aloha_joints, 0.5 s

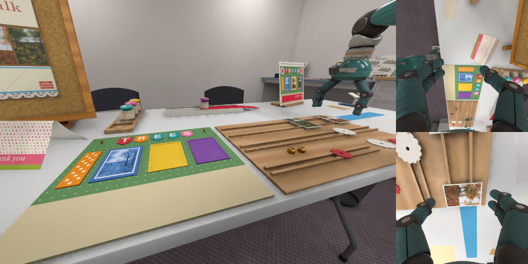R joints 93 91 -79 56 107 -80 -14, 517 -616 821, 0 1 -100, 100 1 0, 103, tips 0 -60 146, 12 60 147, -12 59 147. L joints 154 97 -99 118 -60 100 52, 399 294 1045, 1 0 -100, 100 0 1, 67, tips 0 43 146, 12 -41 146, -12 -41 146. Torso joints 373. Base. Head -14 24. Camera 183 -23 929, 89 -23 -41, -25 -97 0
[2.689, 1.692, -1.721, 2.055, -1.051, 1.741, 0.904, 0.53, 0.000, 0.043, 0.146, 0.012, -0.041, 0.146, -0.012, -0.041, 0.146, 1.616, 1.590, -1.382, 0.983, 1.875, -1.392, -0.249, 0.81, 0.000, -0.060, 0.146, 0.012, 0.060, 0.147, -0.012, 0.059, 0.147, 0.373, 0.000, 0.000, 0.000, -0.250, 0.419]

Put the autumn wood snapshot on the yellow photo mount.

[2.689, 1.692, -1.721, 2.055, -1.050, 1.741, 0.904, 0.54, 0.000, 0.043, 0.146, 0.012, -0.042, 0.146, -0.012, -0.042, 0.146, 1.572, 1.553, -1.382, 0.927, 1.883, -1.350, -0.285, 0.82, 0.000, -0.061, 0.146, 0.012, 0.060, 0.147, -0.012, 0.060, 0.147, 0.373, 0.000, 0.000, 0.000, -0.249, 0.419]
